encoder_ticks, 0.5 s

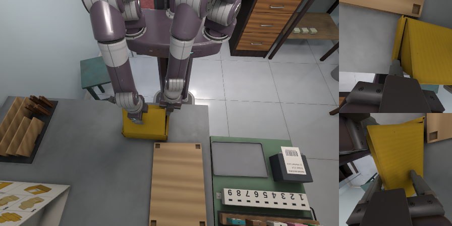R joints -9 38 25 96 4 35 -84, 390 -129 136, -23 1 -97, 97 -1 -23, 81. L joints -31 28 48 93 42 6 -10, 353 -8 90, 7 -12 -99, 0 -99 12, 0. Torso joints 781. Base. Camera 713 34 799, -45 -4 -89, -7 100 -1
1948,2476,2327,3144,2094,2444,1093,81,1690,2362,2597,3103,2523,2113,1936,0,781,0,0,2048

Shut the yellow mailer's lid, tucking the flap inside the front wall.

1932,2443,2358,3252,2059,2201,1145,72,1801,2146,2710,3251,2384,1965,1753,26,778,0,0,2048
